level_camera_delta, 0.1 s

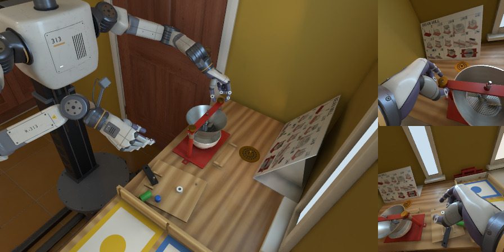R -90 572 546, 62 64 45, 59 -1 -80, 25, tips 15 19 125, 15 74 125, 7 43 74, -10 40 66, -21 39 59. L 188 657 874, 9 93 -36, -99 12 6, 21, tips 16 -21 124, 16 -72 126, 6 -43 74, -10 -40 65, -22 -40 58. Base. Camera 1686, 5 69 72, 100 -8 0

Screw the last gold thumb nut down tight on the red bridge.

R500500500500500500499t500500500i500500500m500500500l500500500 L500501501489485500501t500500500i499500500m500500500r500500499l500500501 B500500500
